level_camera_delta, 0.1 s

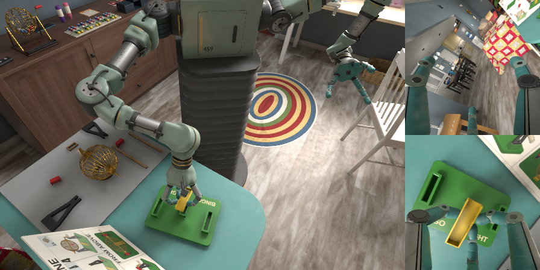R -67 720 351, -8 93 -36, -94 5 35, 23, tips 0 -31 134, 11 8 130, -12 7 131. L 533 490 659, -12 7 -99, -90 41 14, 142, tips 0 82 147, 71 -41 147, -71 -41 147. Base. Camera 1591, 1 74 67, 100 -1 0

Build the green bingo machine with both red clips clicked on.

R506512498500500499485t500512495i499491496m501492497 L500500500500500500500 B500500500
